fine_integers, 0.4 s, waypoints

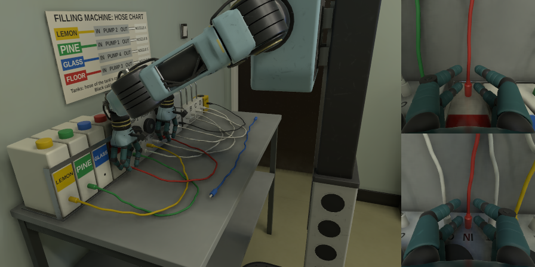R 527 -139 56, 8 0 -100, -4 100 0, 20, tips 18 -20 131, 19 17 131, -19 18 131, -19 -18 131. L 527 126 56, -2 0 -100, 0 100 0, 20, tips 18 19 131, 19 -18 131, -19 -18 131, -19 18 131. Base. Camera -62 815 501, 39 -85 -37, -92 -40 -5
52705,-13860,5602,-553,30642,-39,2018,1820,-1981,13104,1857,1657,13060,-1857,1793,13104,-1857,-1762,13083,52722,12592,5647,-30,-31245,-14,2048,1846,1874,13070,1857,-1794,13066,-1857,-1803,13089,-1857,1824,13089,0,0,0

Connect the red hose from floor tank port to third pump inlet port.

51066,-14101,7993,-580,30628,-33,2128,1820,-1881,13104,1857,1863,13082,-1857,1893,13104,-1857,-1946,13124,51555,12698,7522,-14,-31096,-20,2112,1847,1861,13118,1857,-1847,13090,-1857,-1903,13089,-1857,2016,13118,-59,92,2
